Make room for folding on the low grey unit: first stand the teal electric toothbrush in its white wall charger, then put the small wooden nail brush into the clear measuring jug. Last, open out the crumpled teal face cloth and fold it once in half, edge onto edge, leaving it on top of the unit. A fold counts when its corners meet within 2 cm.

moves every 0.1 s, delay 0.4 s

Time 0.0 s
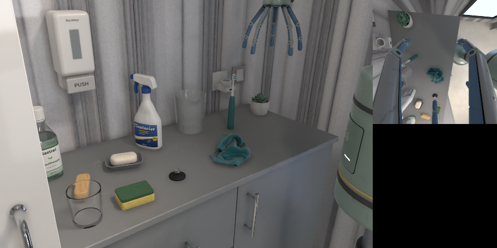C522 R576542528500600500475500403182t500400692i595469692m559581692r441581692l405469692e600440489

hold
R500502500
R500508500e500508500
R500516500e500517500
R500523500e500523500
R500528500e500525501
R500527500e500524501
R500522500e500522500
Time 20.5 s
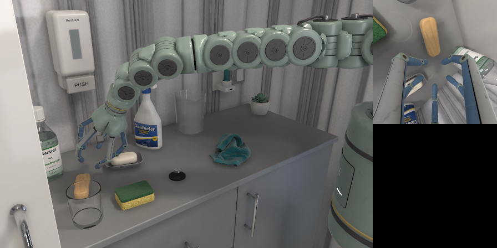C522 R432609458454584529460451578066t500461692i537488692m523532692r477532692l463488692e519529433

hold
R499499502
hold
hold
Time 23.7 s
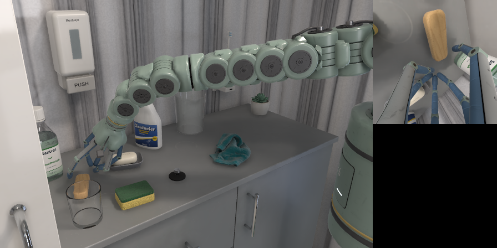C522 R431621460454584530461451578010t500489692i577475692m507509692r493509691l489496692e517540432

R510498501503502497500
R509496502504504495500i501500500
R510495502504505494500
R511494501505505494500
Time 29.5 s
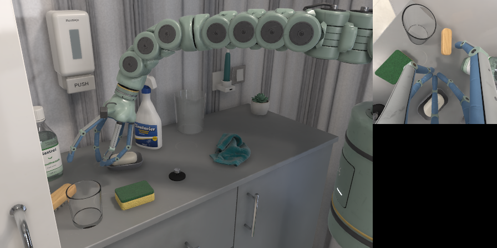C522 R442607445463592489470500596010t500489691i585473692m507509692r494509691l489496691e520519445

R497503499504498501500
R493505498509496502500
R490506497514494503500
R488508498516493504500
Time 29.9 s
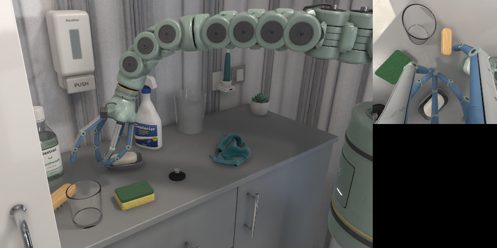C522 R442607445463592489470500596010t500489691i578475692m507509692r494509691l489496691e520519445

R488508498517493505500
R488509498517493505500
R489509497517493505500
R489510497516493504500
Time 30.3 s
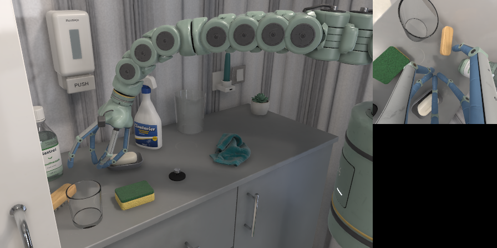C522 R438609445460592501463482591010t500489691i578475692m507509692r494509691l489496691e519521438

R489511497512495503500
R489514498507497502500
R492517499503499501500
R494516500501500501500
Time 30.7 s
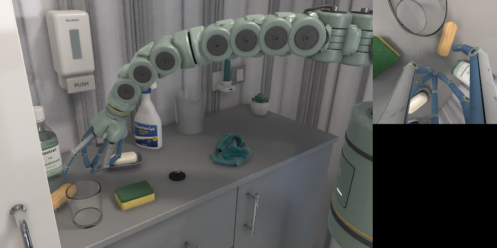C522 R433613445453587518456460580010t500489691i578475692m507509692r494509691l489496691e518524428

R496509500
hold
hold
hold
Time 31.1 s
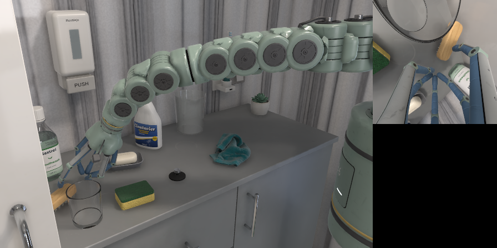C522 R429619445451584522455454576010t500489691i578475692m507509692r494509691l489496691e516535425

hold
R500501500
R499503501
R499505501
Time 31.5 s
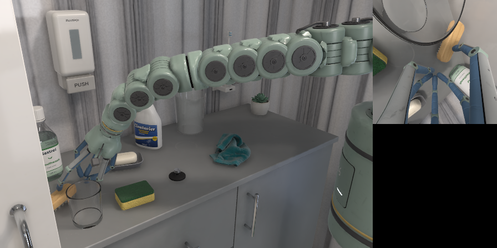C522 R428620445451584522455454576010t500489691i578475692m507509692r494509691l489496691e516536425

R499506501
R500506500
R500500500i500500499
hold
hold
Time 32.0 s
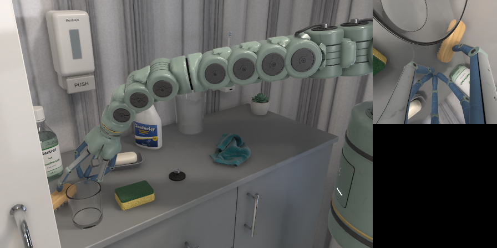C522 R428621445451584522455454576010t500489691i578475692m507509692r494509691l489496691e516538425

hold
Ri500500501
hold
R501500500
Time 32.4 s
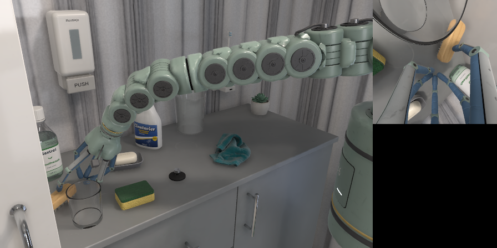C522 R428621445451584522455454576010t500489691i577475691m507509692r494509691l489496691e516538425

R501501500
R501502500i499500500
hold
Ri498501499
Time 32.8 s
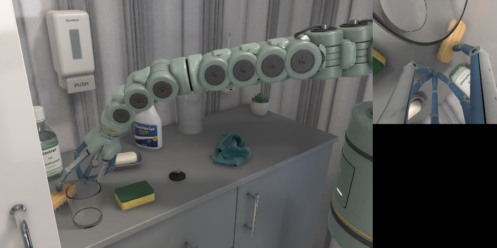C522 R428621445451584522455454576010t500489691i578475692m507509692r494509691l489496691e516538425

Ri497501500
hold
R502501504i496501501
R504501509i496501502
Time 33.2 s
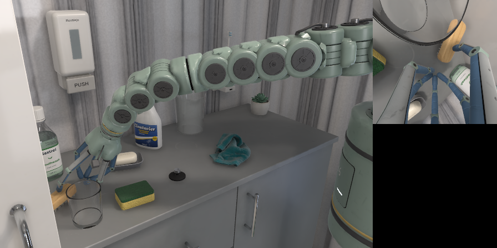C522 R428621445451584522455454576010t500489691i578475691m507509692r494509691l489496691e516537425

R506501513
R507501513i495502503
R508501512i494502502
R509502512i493502502
R510502512i491503500
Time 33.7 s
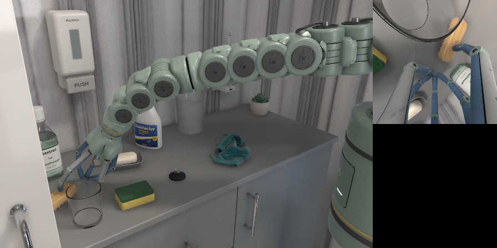C522 R429621447451584522455454576010t500489691i578475691m507509692r494509691l489496691e517535427

R510501512i491503500
R511501511i495502499
R510501510i497501499
R509500509i502499499
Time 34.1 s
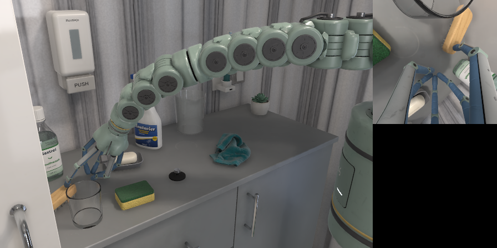C522 R432621452450584522455454576010t500489691i578475692m507509692r494509691l489496691e518530430

R509500509i505498500
R506500507
Ri503499500
hold
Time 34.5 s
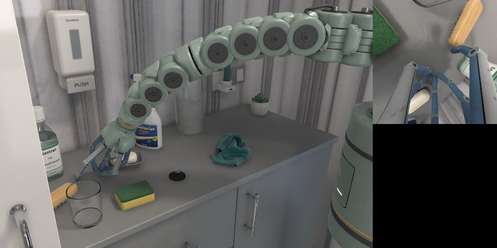C522 R437622457451584522455454576010t500489691i572477691m507509692r494509691l489496691e519526433

R500500499
hold
R498498497
R494493492501500500500
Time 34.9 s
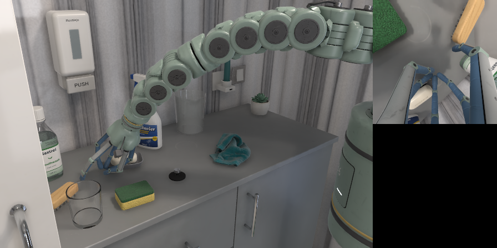C522 R439622459451584522455454576010t500489691i577475691m507509692r494509691l489496691e520525434

R489491487
R485493482
R483497481
R482500479
R484501482
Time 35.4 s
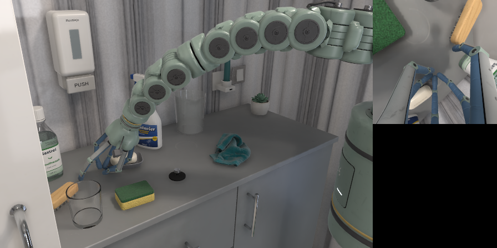C522 R437620457451584523455453576010t500489691i577475691m507509692r494509691l489496691e519525432

R490505488
R494505494
R499508498
R498505499
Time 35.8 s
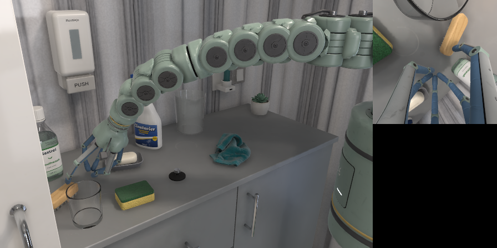C522 R430619448451584523455453576010t500489691i577475691m507509692r494509691l489496691e517533426

R500505500i500500501
R500506500
Ri501500502
hold
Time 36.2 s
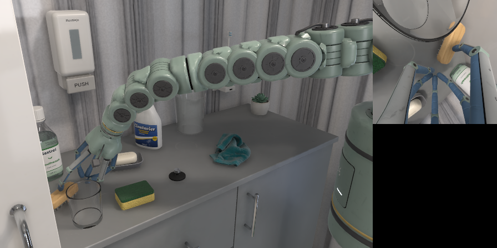C522 R428621446451584523455453576010t500489691i577475691m507509692r494509691l489496691e516538425

hold
R502505503
R504505506i499500501
R505505509i496501500
